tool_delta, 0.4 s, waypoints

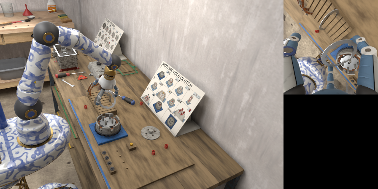R -162 732 1075, -24 93 26, 65 36 -67, 137, tips 0 -88 143, 62 35 149, -62 34 149. Base. Camera 919, 4 56 83, 100 -7 0

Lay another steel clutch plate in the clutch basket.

R450568507447498477486t500500500i495499501m505499501 B500500500
